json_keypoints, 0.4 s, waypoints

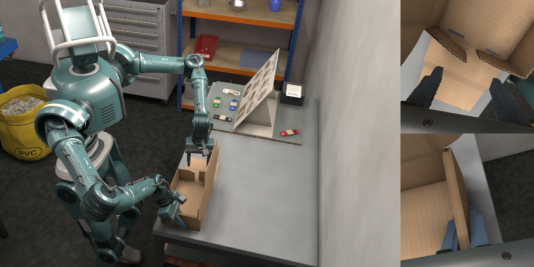R 445 -199 22, 52 -2 -85, -3 -100 1, 9. L 437 61 88, -2 0 -100, -97 -23 2, 67. Base. Camera 672 -1051 1174, -16 76 -63, 97 23 3
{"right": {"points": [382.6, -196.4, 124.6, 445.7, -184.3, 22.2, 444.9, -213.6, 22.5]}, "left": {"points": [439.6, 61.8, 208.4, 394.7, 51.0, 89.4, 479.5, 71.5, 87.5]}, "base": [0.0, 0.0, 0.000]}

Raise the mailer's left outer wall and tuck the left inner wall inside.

{"right": {"points": [381.9, -192.2, 124.3, 447.1, -189.1, 23.1, 446.2, -209.0, 23.9]}, "left": {"points": [439.1, 123.6, 212.3, 404.0, 94.4, 93.0, 470.3, 151.2, 91.6]}, "base": [-0.1, -0.1, 0.000]}
